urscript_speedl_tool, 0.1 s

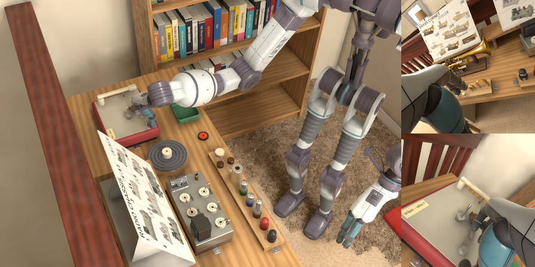R -235 1320 1241, -1 100 1, -57 -1 82, 40, tips 22 18 140, 22 102 142, 9 54 93. L 461 1192 680, 0 100 0, 68 0 73, 119, tips 21 14 152, 30 -130 154, 6 -130 154. Base. Camera 1404, 0 75 66, 100 0 0

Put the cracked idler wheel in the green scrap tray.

speedl(in_tool([-0.018, 0.207, -0.015, 0.00, 0.00, 0.00]), a=5) # right
rq_move(182) # right
set_thumb([0.000, 0.000, 0.000]) # right
set_index([0.001, -0.022, -0.006]) # right
set_middle([0.000, 0.000, 0.000]) # right
speedl(in_tool([0.000, 0.000, 0.000, 0.00, 0.00, 0.00]), a=5) # left
rq_move(0) # left
set_thumb([0.000, 0.000, 0.000]) # left
set_index([0.000, 0.000, 0.000]) # left
set_middle([0.000, 0.000, 0.000]) # left
set_base([0.000, 0.000, 0.00])
